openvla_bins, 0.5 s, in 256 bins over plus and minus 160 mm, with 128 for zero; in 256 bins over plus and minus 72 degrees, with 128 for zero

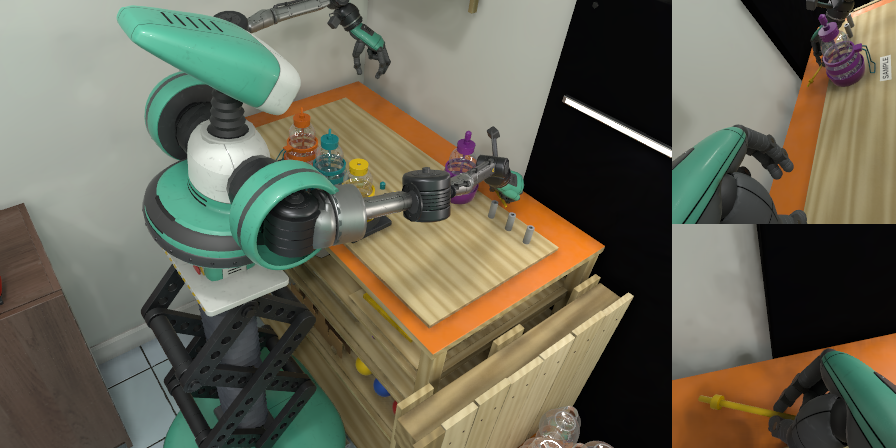R 448 -98 1565, -18 25 95, 98 8 16, 0, tips 15 38 124, 17 56 126, 7 44 67, -10 41 60, -22 41 54. L 97 -445 1639, -2 75 66, -96 -18 19, 40, tips 15 -19 124, 23 -74 125, 6 -74 125, -10 -40 66, -21 -39 59. Base. Camera 1848, 2 -75 -66

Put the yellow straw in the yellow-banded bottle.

130 106 101 128 128 128 0 128 128 128 128 128 128 128 128 128 128 128 128 128 128 128 128 128 128 128 128 128 106 128 128 128 128 128 128 128 128 128 128 128 128 128 128 128 128 128 128
